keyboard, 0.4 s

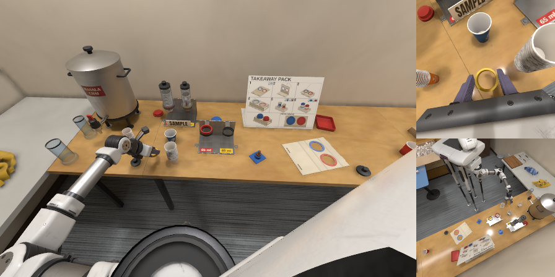R -274 630 489, 22 82 52, 92 -1 -39, 51. Base. Camera 705, 0 74 67, 100 0 0

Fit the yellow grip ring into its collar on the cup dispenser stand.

> d12 r103 w2 q1 x5
